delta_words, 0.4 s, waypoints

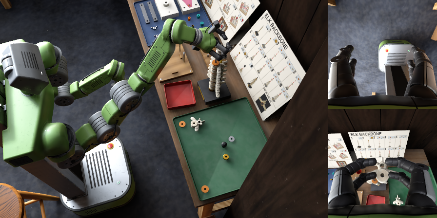R 172 978 787, 76 61 21, 27 0 -96, 16, tips 18 -18 129, 18 13 128, -18 21 130, -18 -21 130. L -315 1481 877, 0 100 0, 28 0 -96, 126, tips 18 74 147, 18 -74 147, -18 -74 147, -18 74 147. Base. Camera 2196, -6 88 47, 100 7 0

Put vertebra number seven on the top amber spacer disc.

R left 6 down 19 away 40 tipaway 0 close 1t500500500i500500500m500493498r500507498 L right 0 B500500500
